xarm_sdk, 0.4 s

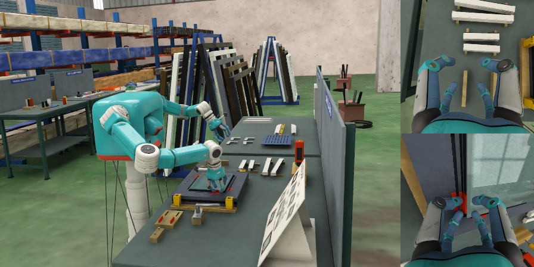R 486 -227 76, 2 34 -94, 75 62 24, 28, tips 0 -21 123, 21 0 124, 0 21 123, -20 0 123. L 442 339 177, 58 -1 -81, 57 -70 42, 60, tips 0 37 123, 37 0 123, 0 -36 123, -37 0 123. Base. Camera 772 -1847 712, -21 95 -22, 98 20 -5
right.set_servo_cartesian([486.4, -227.1, 76.3, 165.6, -13.8, 133.1])
right.set_gripper_position(189)
right.move_thumb(0.0, -20.9, 123.1)
right.move_index(20.9, 0.0, 123.5)
right.move_middle(0.0, 20.6, 123.3)
right.move_ring(-20.2, 0.0, 122.9)
left.set_servo_cartesian([441.5, 338.8, 176.7, 152.6, -23.7, 51.0])
left.set_gripper_position(403)
left.move_thumb(0.0, 36.8, 123.0)
left.move_index(36.6, 0.0, 123.2)
left.move_middle(0.0, -36.3, 123.2)
left.move_ring(-36.7, 0.0, 123.2)
base.move(0.0, 0.0, 0.0)

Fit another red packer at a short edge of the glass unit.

right.set_servo_cartesian([486.1, -225.4, 75.7, 165.5, -13.7, 133.1])
right.set_gripper_position(188)
right.move_thumb(0.0, -20.7, 123.9)
right.move_index(21.0, 0.0, 123.5)
right.move_middle(0.0, 20.7, 123.3)
right.move_ring(-20.2, 0.0, 123.7)
left.set_gripper_position(404)
left.move_thumb(0.0, 37.2, 123.1)
left.move_index(36.8, 0.0, 123.5)
left.move_middle(0.0, -36.7, 123.2)
left.move_ring(-37.1, 0.0, 123.4)
base.move(0.2, 0.0, 0.0)
